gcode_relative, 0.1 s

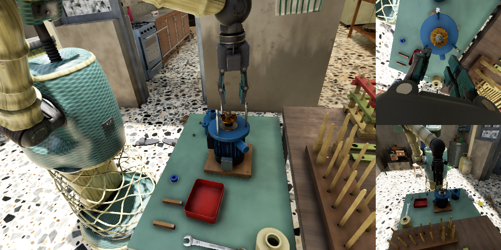R 739 45 306, 0 -1 -100, 94 35 0, 42. Camera 891 -493 597, -42 71 -57, 89 43 -13

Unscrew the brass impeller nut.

G91 G1 X-5.2 Y6.9 Z-5.1 A-0.1 B0.4 C-2.1 S41.6
